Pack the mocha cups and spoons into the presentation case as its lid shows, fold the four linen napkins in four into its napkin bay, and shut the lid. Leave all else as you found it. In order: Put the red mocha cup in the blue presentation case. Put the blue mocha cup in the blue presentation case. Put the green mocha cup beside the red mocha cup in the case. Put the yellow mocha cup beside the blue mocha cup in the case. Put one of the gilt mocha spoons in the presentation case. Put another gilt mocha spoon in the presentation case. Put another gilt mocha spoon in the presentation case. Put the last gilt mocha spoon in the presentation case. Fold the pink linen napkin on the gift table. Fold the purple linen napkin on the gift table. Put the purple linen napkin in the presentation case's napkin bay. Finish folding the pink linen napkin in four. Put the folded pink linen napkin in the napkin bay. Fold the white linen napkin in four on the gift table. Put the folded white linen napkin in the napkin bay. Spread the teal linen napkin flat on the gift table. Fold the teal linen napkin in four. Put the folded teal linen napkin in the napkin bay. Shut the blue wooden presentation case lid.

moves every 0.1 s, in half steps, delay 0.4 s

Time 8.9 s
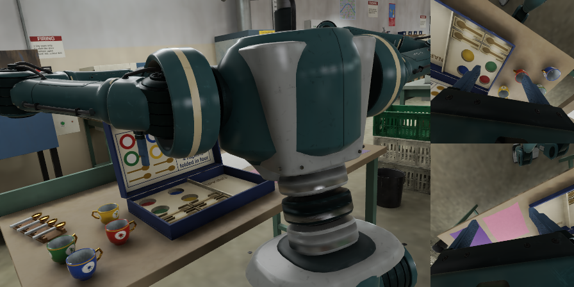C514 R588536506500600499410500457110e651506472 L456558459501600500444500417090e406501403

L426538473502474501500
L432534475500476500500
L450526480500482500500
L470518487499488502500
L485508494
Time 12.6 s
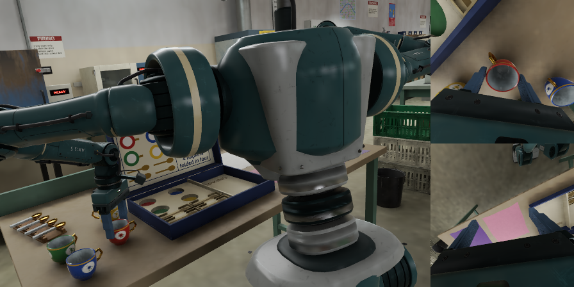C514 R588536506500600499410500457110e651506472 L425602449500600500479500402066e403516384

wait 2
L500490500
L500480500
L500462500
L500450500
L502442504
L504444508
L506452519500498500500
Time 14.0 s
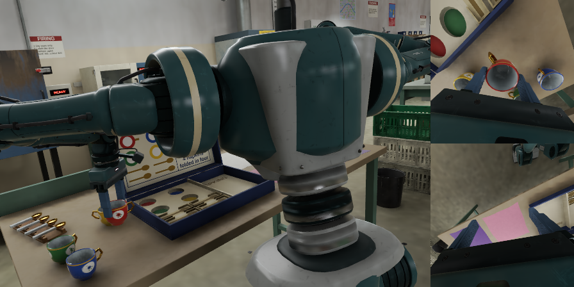C514 R588536506500600499410500457110e651506472 L426586451500600500480500402064e403512381

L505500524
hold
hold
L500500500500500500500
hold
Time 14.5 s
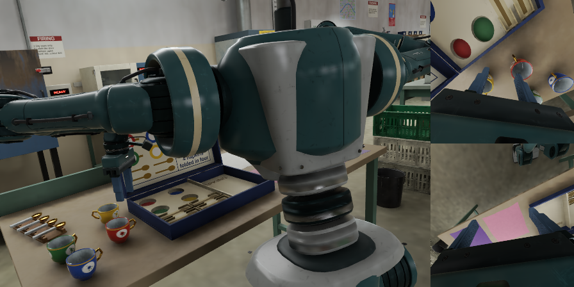C514 R588537506501600499410500457110e651506472 L429583465500600499484499401055e404512396

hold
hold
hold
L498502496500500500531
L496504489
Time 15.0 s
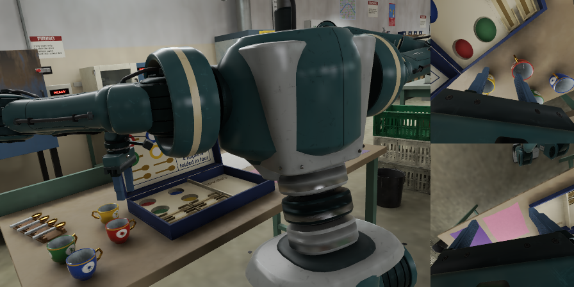C514 R588536506500600499410500457110e651506472 L429583466500600500484500401055e404512397

L494508478500498500500
L491510471
L492512467500498500500
L491512466500498500500
L491512466
L491512466500498500500
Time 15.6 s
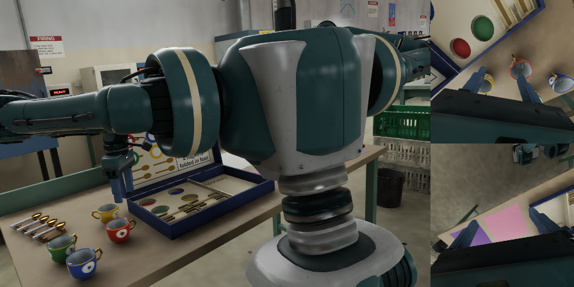C514 R588536506500600499410500457110e651506472 L429584464500600500485500401073e404512394

L493516470
L493520475500498500500
L495528484500498500500
L496534489
L498540496
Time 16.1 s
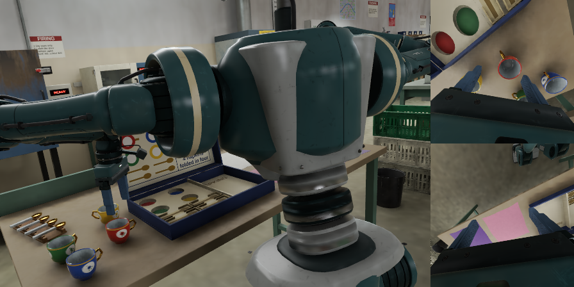C514 R588536506500600499410500457110e651506472 L426587455500600500487500401086e403513385

L500542500
L500540500
L500536500
L500528500
L499518502
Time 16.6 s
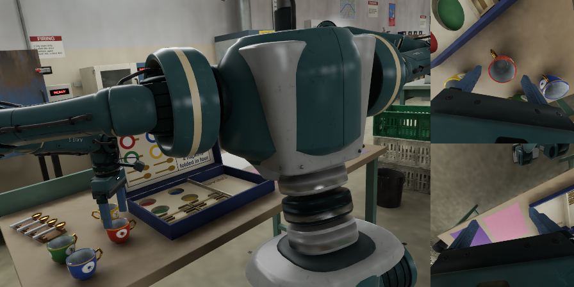C514 R588536506500600499410500457110e651506472 L425595451500600500488500401086e403515383

L499510502
hold
L500500500
hold
L500498500500500500492
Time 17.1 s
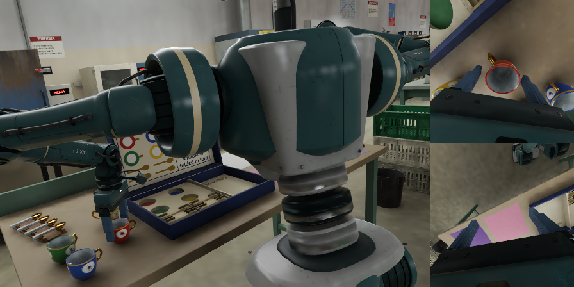C514 R588536506500600499410500457110e651506472 L425603451500600500488500401086e403518385

hold
hold
L500500500500500500492
hold
L500500500500500500492
hold
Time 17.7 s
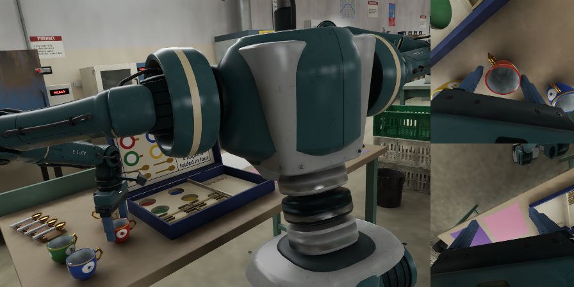C514 R588536506500600499410500457110e651506472 L425604451500600500488500401078e403518385

L500500500500500500492
hold
L500500500500500500492
hold
hold
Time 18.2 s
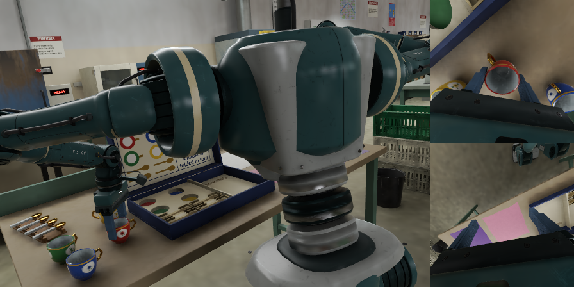C514 R588536506500600499410500457110e651506472 L425604451500600500488500401063e403518385

L500498500
L500494500
L500488500
L500482500
L500480500
L500480500
L500486500
L500490500
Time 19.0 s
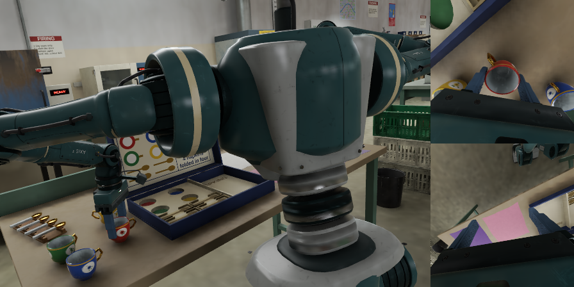C514 R588536506500600499410500457110e651506472 L425602451500600500488500401063e403518385

hold
hold
hold
L500494500
L501486498
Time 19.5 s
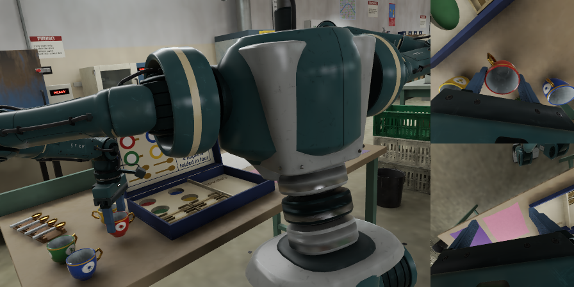C514 R588536506500600499410500457110e651506472 L425598451500600500488500401063e403517383

L500472500
L502462501
L502460507e498482499
L505464514
L509474529
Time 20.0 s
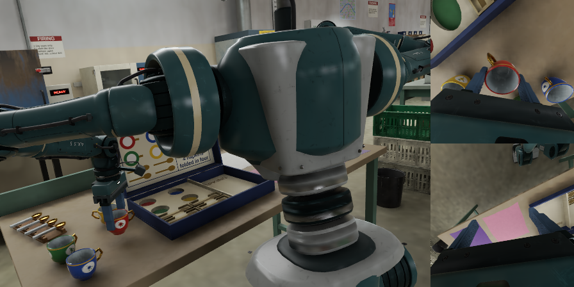C514 R588536506500600499410500457110e651506472 L425596451500600500488500401063e403516383

L511486546500498500500
L513494557
L516498562500496500500
L515498563
L515498563
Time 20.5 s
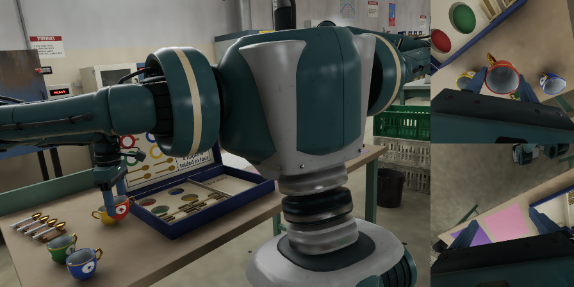C514 R588536506500600499410500457110e651506472 L426587455500600500488500401063e403513385

L515498563501498498500
L517500565
L515500563502496501500
L516500562e524496562
L516498562
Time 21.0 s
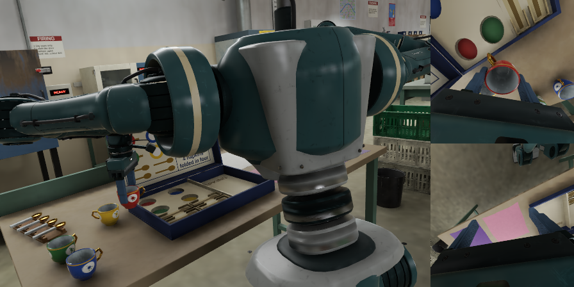C514 R588536506501600499410500457110e651506472 L430587471500600499490499400063e405514401

L513500560500498500500
L512506548
L508512533
L504512518
L500510507
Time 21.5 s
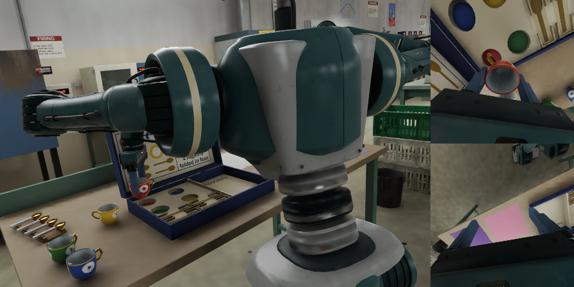C514 R588536506501600499410500457110e651506472 L434587488500600500492500400063e411514417

L500506503
hold
hold
hold
L500504500
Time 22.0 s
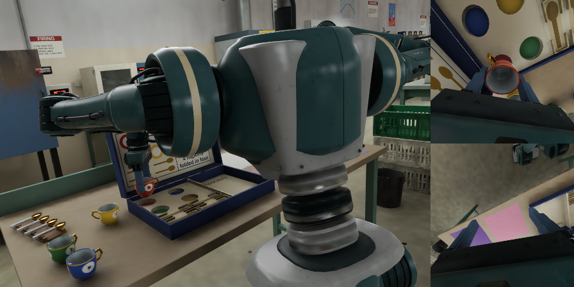C514 R588536506501600499410500457110e651506472 L436590495500600500493500400063e415516425

L500508500
L500514500
L498520499
L498524499
L501526498
L502524501
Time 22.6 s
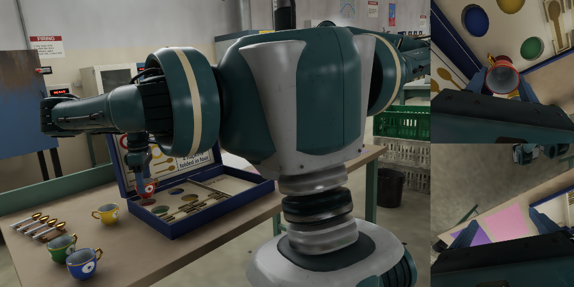C514 R588536506500600499410500457110e651506472 L436591495500600500493500400063e415517425

L500522500
L500516500
L500512500
hold
hold
